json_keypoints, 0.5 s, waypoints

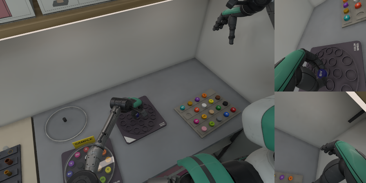R 570 -133 424, 0 0 -100, 100 0 0, 96, tips 15 -12 123, 21 106 124, 4 106 125, -13 107 122, -28 104 102. L 508 274 73, 0 0 -100, -75 66 0, 18, tips 16 -31 124, 24 -64 125, 6 -65 125, -10 -43 56, -22 -42 51. Base. Camera -14 377 821, 66 -14 -73, -24 -97 -3
{"right": {"points": [569.7, -132.6, 543.9, 511.6, -132.6, 423.9, 627.6, -132.6, 423.8], "thumb": [14.9, -12.0, 123.1], "index": [21.1, 105.6, 124.2], "middle": [3.9, 106.3, 125.3], "ring": [-12.5, 106.7, 121.6], "little": [-28.1, 104.4, 102.2]}, "left": {"points": [507.5, 273.6, 193.3, 493.2, 286.4, 73.3, 521.8, 261.4, 73.2], "thumb": [15.5, -31.1, 123.9], "index": [23.8, -63.7, 125.3], "middle": [5.7, -64.6, 125.1], "ring": [-9.8, -42.6, 56.0], "little": [-21.8, -41.5, 51.2]}, "base": [0.0, 0.0, 0.000]}

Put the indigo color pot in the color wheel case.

{"right": {"points": [570.0, -132.6, 543.7, 511.9, -132.6, 423.7, 627.9, -132.7, 423.7]}, "left": {"points": [517.4, 341.7, 172.7, 508.6, 350.6, 52.8, 525.7, 335.2, 52.6], "thumb": [16.5, -46.8, 119.0], "index": [22.7, -56.7, 123.3], "middle": [5.8, -57.5, 122.0], "ring": [-9.9, -42.9, 55.9], "little": [-21.0, -40.6, 51.9]}}
